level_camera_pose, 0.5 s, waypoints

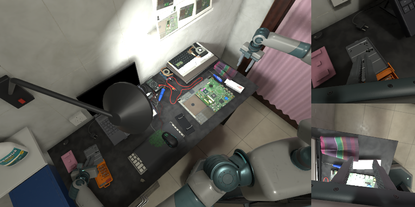R 539 984 790, 0 100 0, 65 0 -76, 56. L -448 1104 220, -13 71 69, 98 0 18, 8. Base. Camera 1131, -5 88 47, 100 5 0
R635746447500600500565500424056 L388776305487571569598500518008 B500500500

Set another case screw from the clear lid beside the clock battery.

L388778305487571570598500518009
